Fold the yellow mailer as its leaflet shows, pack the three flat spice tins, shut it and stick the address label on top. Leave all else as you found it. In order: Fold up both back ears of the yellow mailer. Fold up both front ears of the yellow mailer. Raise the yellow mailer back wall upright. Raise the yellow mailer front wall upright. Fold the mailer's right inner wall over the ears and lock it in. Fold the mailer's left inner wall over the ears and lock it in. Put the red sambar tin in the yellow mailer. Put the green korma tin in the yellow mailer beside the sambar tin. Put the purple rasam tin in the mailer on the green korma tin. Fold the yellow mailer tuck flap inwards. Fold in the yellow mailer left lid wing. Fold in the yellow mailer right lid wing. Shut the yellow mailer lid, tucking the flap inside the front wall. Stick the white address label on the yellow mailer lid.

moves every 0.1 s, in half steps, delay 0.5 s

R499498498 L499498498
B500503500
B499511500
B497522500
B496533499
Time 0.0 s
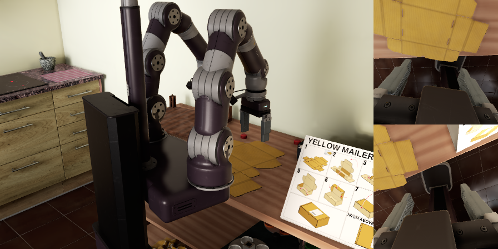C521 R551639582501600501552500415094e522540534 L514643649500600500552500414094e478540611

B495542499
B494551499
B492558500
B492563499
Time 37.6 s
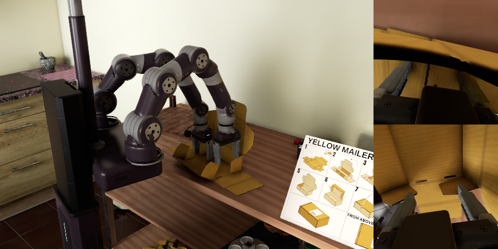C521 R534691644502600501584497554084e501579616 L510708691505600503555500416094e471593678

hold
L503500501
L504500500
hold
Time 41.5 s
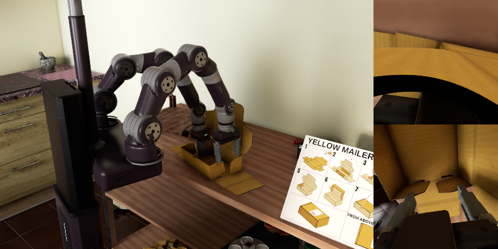C521 R535689645505600503585494553084e500577615 L510709694507600505553500415006e470593680

R495522496500502496478 L496508500497500506528
R494524494 L496502502
L498496501
L496494497499502503500
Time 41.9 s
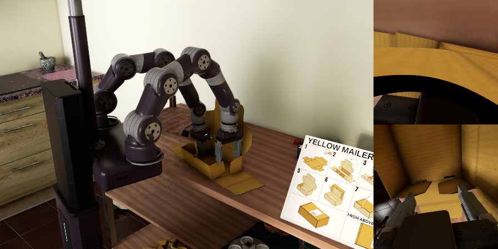C521 R535690645498600500585502553084e503580616 L510709694507600505553500415006e470593680

L480494488
L467496481
L475498484
L489500492
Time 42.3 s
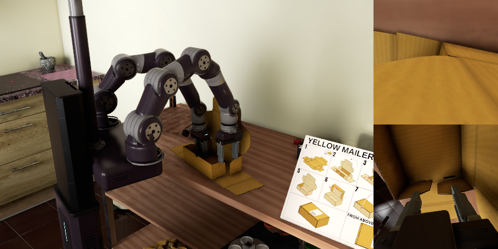C521 R535691645499600500586501552061e502580616 L509709694505600503553500415034e470593680

hold
hold
hold
L499498498
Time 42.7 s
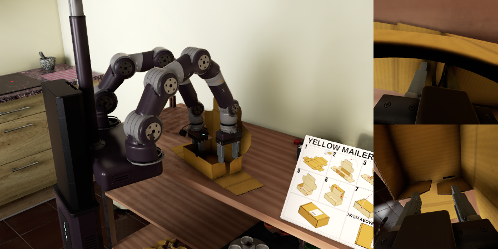C521 R535691645500600500586500552061e502580616 L505708692505600503552500415034e469591679

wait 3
R493516495500500500489 L501502497500500500466
L502504495
L503504496
R493514495 L501504497
R493502495 L502506499
R494492494
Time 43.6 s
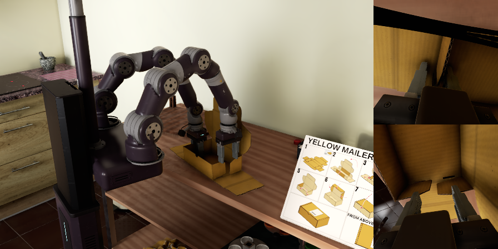C521 R535691645500600500586500552061e502580616 L505708692504600503552500415034e469590679

R497482490 L500506500
R500478487
R499486489
hold
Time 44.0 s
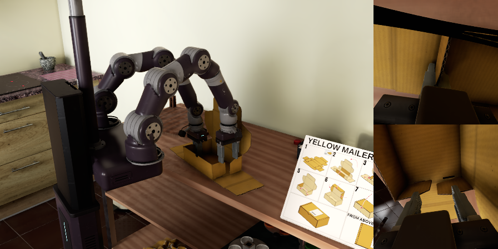C521 R535691645500600500585500552050e502580616 L505708691504600503552500415006e469591679

hold
hold
hold
hold
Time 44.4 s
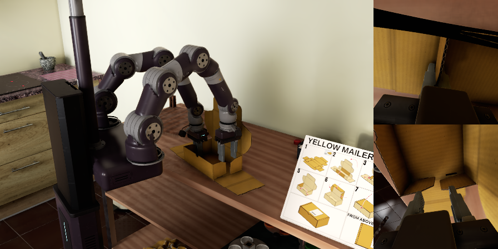C521 R535688643500600501586500552050e501577614 L505708691504600503552500415006e469591679

R501500502
hold
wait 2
R499496494504514500460
R500496487508530498460
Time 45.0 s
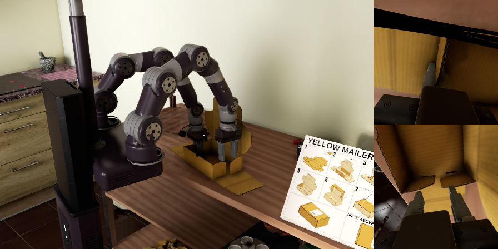C521 R535688642500600500586500552050e501577614 L505708691505600503552500415006e469591679

R502494483510536497460
R502494483509536495486
R503494485509536495500
R503496485506538494500
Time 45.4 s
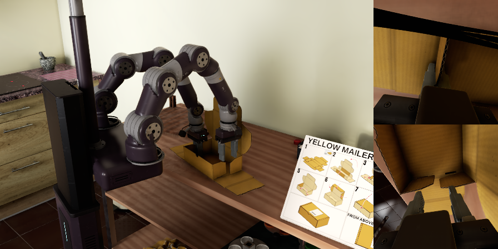C521 R535688642500600501587499549045e501577614 L506708691505600503552500415006e469591679

R506496485505538493500
R508500489505538493500
R510502493507536492500
R509504495507536492500
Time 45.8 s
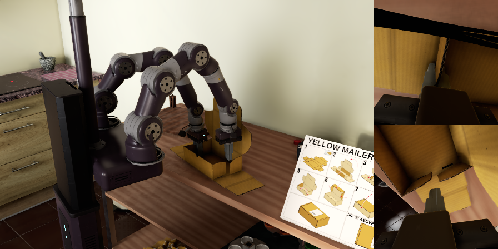C521 R536687639503600507596495527000e500575610 L506708691505600503552500415006e469591679

R510504497508536493500
R511504499511538494500
R511506499512536496500
R510506497513536495500
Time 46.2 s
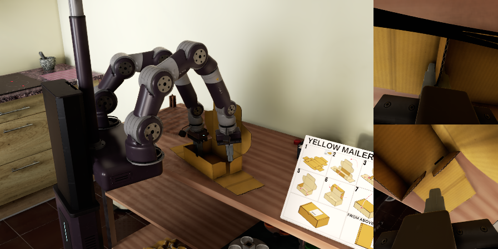C521 R537687637510599510599490500000e499573608 L506708691505600503552500415006e469591679

R511506499513536495500
R512506501513536495500
R512510505514536497500
R514514509515536499500
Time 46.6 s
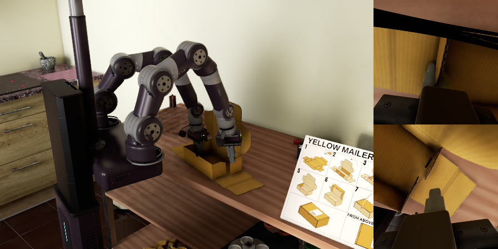C521 R540688636518598513595486472000e499573607 L506708691505600503552500415006e469591679

R516516512515536499500
R515518515515534499500e519516515 Le502506499
R514520517515534499500e517520516
R512518518516532500500e514522513
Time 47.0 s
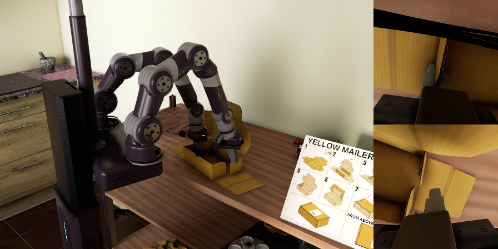C521 R542690636524595517584488448000e500574607 L506708691505600503552500415006e469591679

R502516524514526501500e507520512
R489510531513520502500e498512517
R471506539509510504500e489508522
R461500546507502505500e483502523
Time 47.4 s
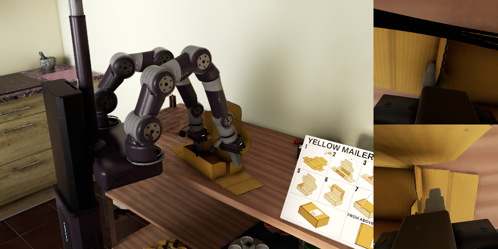C521 R546694639530593520568494427000e502578609 L506708691504600503552500415006e469591679

R463498554505498504500e483504527
R475498559504496503500e487508530
R495500562502496504500
R508500557502498504500
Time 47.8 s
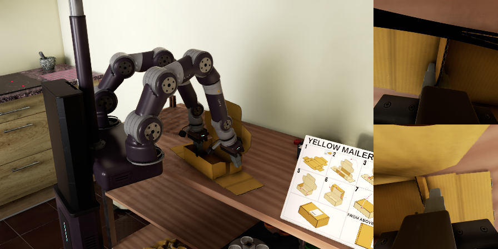C521 R544697645532592525553504416000e503581613 L506708691505600503552500415006e469591679

R509498538
hold
hold
R495498496
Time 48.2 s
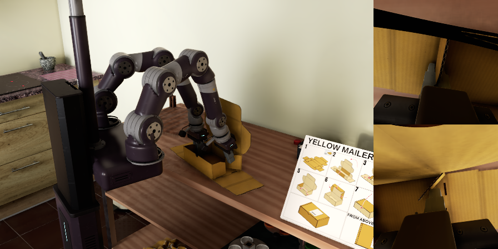C521 R540697657529592527555508417000e500583619 L505708691505600503552500415006e469591679

R490498473
R486498449499502498500
R497498436498502496500
R515500435497502495500
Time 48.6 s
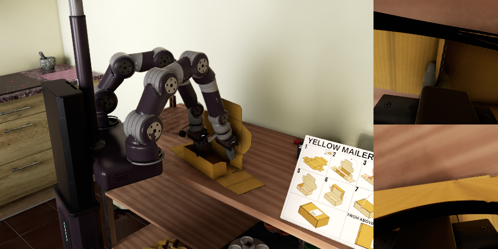C521 R541697662528592528555509417000e500584621 L506708691505600503552500415006e469591679

R533500439494502494500
R541500446495502496500
R529498466496502497500
hold
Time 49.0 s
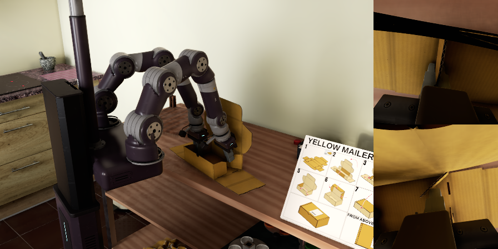C521 R539697655529592527554508416000e500582619 L506708691505600503552500415006e469591679

hold
hold
hold
R515500460490502507540
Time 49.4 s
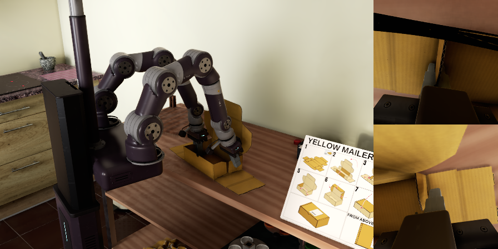C521 R546697643532592525554504416000e503582612 L506708691505600503552500415006e469591679

R530504420481502515540
R537504400477502521540
R538504398479500525519
R539502399484500525500
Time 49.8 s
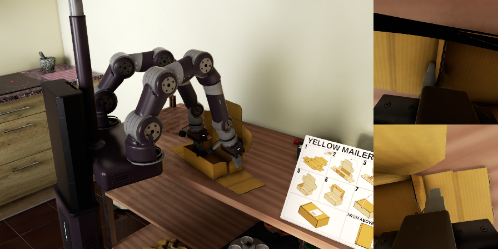C521 R547697643532592524553503415000e504582612 L506708691505600503552500415006e469591679

R534504402486498525500
R532510408486500525500
R531520418486500521500
R521536446491500514500
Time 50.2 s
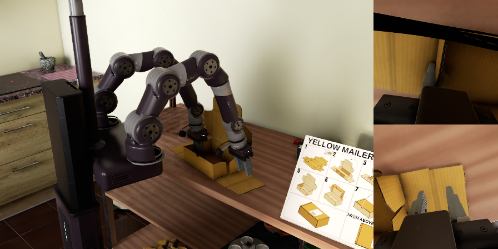C521 R553698627522597512552499415050e509581606 L506708691505600503552500415006e469591679

R508548473
R500544491
R499530498
R498516501
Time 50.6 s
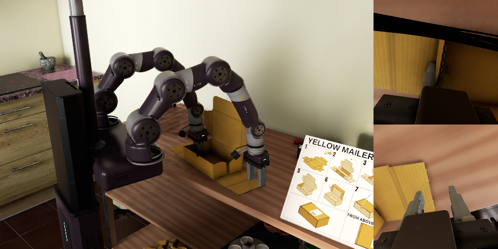C521 R560700608504600503553500415050e518585596 L506708691505600503552500415006e469591679

hold
hold
L498506501500500500505
hold
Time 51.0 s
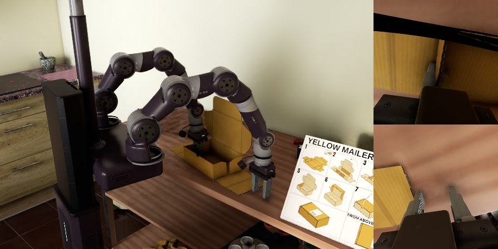C521 R563709602500600501553501415050e524593593 L506709691505600503552500415006e469591679

hold
R498504501
hold
R493504504 L497508499
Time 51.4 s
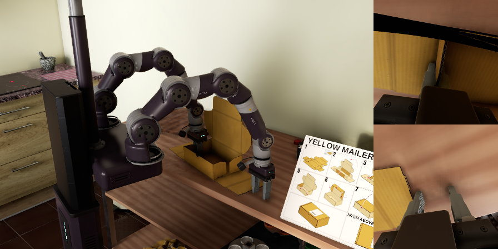C521 R563709602501600500553500415050e524595593 L505709691505600503552500415006e469592679

R489502508 L497510499
R483500516 L497512499
R481500519
R484496517
R492488511 L496512502
R495474507507500505500
R493464508516500512500
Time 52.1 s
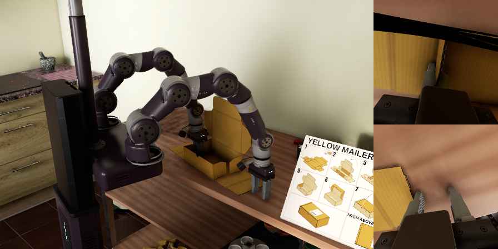C521 R562709603501600500553500415050e524594594 L506709691505600503552500415007e469592679

R490464515525500516500
R486470521531500520500
R481474528534500520500
R477476537534502520500
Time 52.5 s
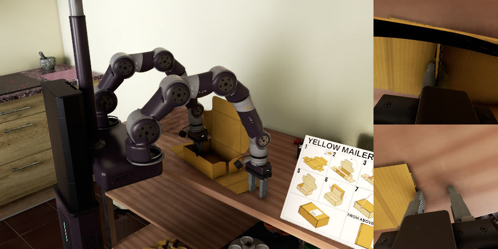C521 R560708605500600500553500415049e522592595 L506709691504600503552500415007e469592679

R472486545531502520500 L496510500500500500500
R471498547527500517500
R472516540521500514500
R480522527514500509500
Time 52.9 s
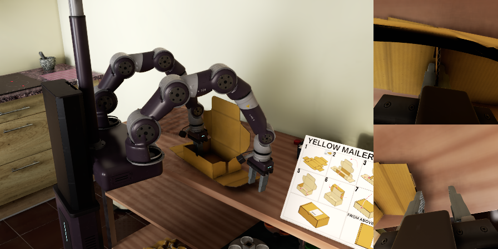C521 R559702607490598515552518417049e523590591 L506709691504600503552500415007e469592679

R483508523507500505500
R480482527
R474464537
R472458540
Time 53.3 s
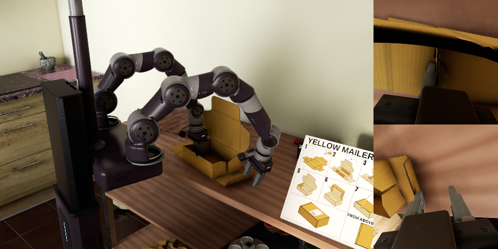C521 R554699615478590536548543423050e525592588 L506709691504600503552500414007e469592679

R469460544
R468466547
R468476549503500501500
R468484549504500503500
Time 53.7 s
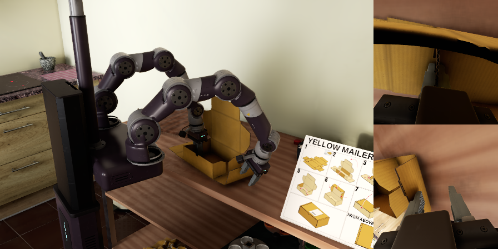C521 R551700620474587542546550426050e525594589 L506709691504600503552500414007e469592679

R468492549505500504500
R469500548507500505500
R469502548509500504500
R468502547507498505500
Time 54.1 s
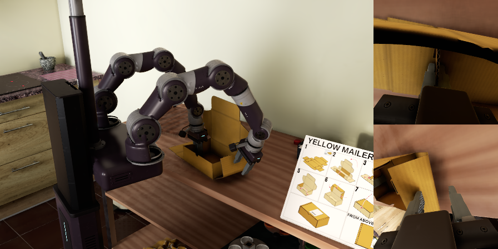C521 R544691630474587542546550426050e519586595 L506709691504600503552500414007e469592679

R473502539501498502500
R479504529494500497500
R486508517483500489500
R491514509474498485500
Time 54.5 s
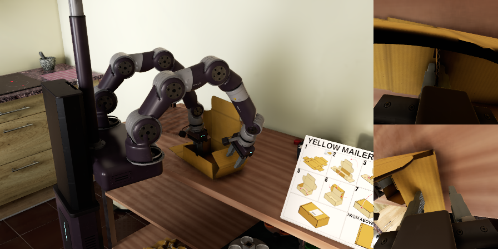C521 R539690639472585545544553428050e517585599 L505709691504600503552500414007e469592679

R494520506467498481500
R496522502466500480500
R498522501467500477500
R498522501467500477500
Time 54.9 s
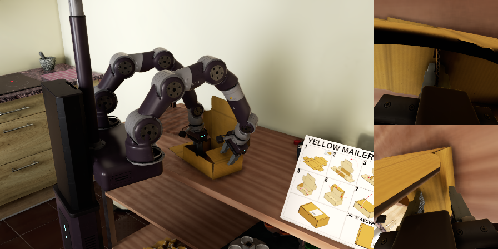C521 R534690648472584546544554429050e514585604 L505709691504600503552500414007e469592679

R500522500470500473500
R504520498475500470500
R508518498490500469500
R508518498509502470500
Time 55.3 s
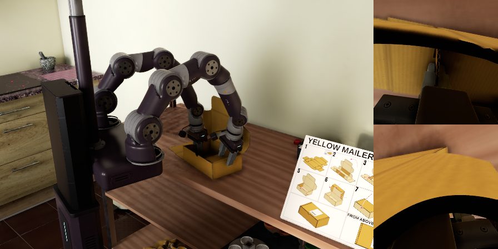C521 R533694649482594528549533420050e509583611 L505709691504600503552500414007e469592679

R507516496522502472500
R511512492524502473500
R515508490523502472500
R514506488523502472500
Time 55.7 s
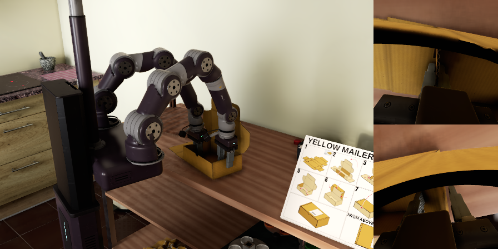C521 R533698649501600508553507415050e504583619 L505709691504600503552500415007e469592679

R514504488518502470500
R511500492511502467500
R510498493504500473500
R504498495500500487500
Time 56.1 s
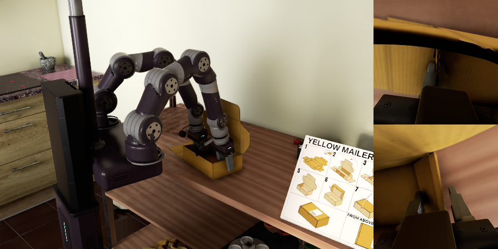C521 R535702649523595521552506415050e502583618 L505709691504600503552500415007e469592679

hold
hold
R502502504496500497460
R501502511493498495460
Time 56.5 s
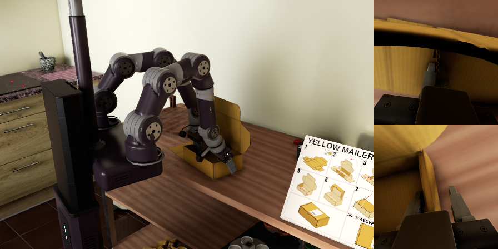C521 R537702647541585532553506415050e501586618 L506709691504600503552500415007e469592679

R501506506492498498477
R501512502
R500518500
R500524500
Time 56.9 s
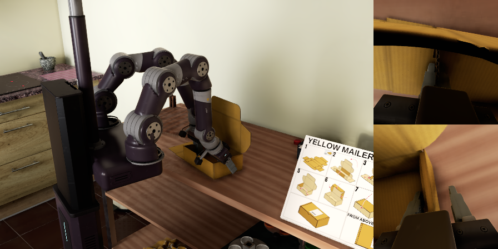C521 R538702647546583533553504415051e501587619 L506709691504600503552500415007e469592679

R501530502492502498500
R499536503
R499538503
R499540503
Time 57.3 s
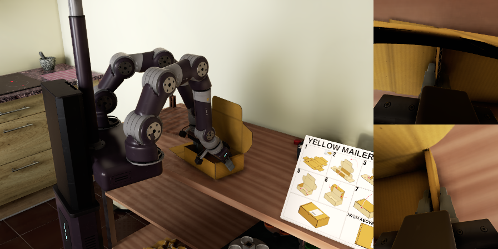C521 R538702648546582534555504416017e500587619 L506709691504600503552500414007e469592679

R499542503
R502502504500500500500 L502502504
hold
R506502506497500499492
